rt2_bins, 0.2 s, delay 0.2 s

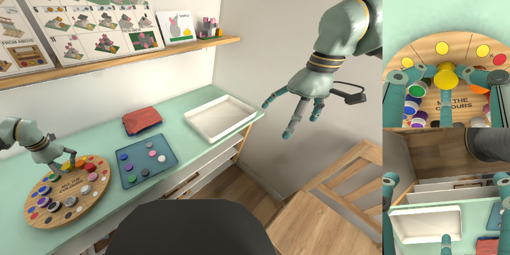R 424 -305 1114, 0 0 -100, 0 100 0, 142, tips 0 -82 147, 71 41 147, -71 41 147. L 427 566 832, 0 0 -100, 83 -55 0, 32, tips 0 24 144, 20 -12 145, -21 -12 145. Base. Camera 107 0 1379, 72 -1 -69, -1 -100 0

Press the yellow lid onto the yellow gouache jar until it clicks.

0 128 128 128 128 128 128 0 128 128 128 128 128 128 128 128 128 128 128 128 128 128 128 158 128 136 129 135 124 129 122 124 129 128 128 128
